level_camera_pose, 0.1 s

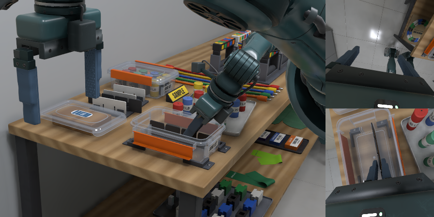R 83 426 946, -44 86 26, 50 0 87, 12. L -127 213 563, 0 100 0, 50 0 86, 110. Base. Camera 1213, 1 36 93, 100 -4 0
R521606486456586526550500587012 L468553391500600500550500586110 B500500500

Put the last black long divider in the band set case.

R521606487455586526550500587012
